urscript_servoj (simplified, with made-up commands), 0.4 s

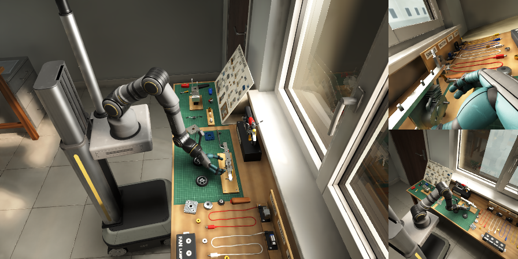R joints 31 47 3 125 21 -62 70, 472 -263 61, 89 -11 -44, -15 -99 -4, 55, tips 13 6 105, 20 75 105, 6 73 105. Torso joints 527. Base. Camera 256 -1003 998, 10 72 -68, 98 -18 -5
servoj([0.5494, 0.8274, 0.0562, 2.1849, 0.3586, -1.0774, 1.2209])
rq_move(80)
set_thumb([0.013, 0.006, 0.105])
set_index([0.020, 0.075, 0.105])
set_middle([0.006, 0.073, 0.105])
set_torso([0.527])
set_base([0.000, 0.000, 0.0000])

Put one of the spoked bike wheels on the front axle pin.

servoj([0.5583, 0.8079, 0.0371, 2.2192, 0.3036, -1.0812, 1.2181])
rq_move(26)
set_thumb([0.013, -0.006, 0.105])
set_index([0.020, 0.084, 0.105])
set_middle([0.006, 0.085, 0.105])
set_base([0.000, 0.000, 0.0001])
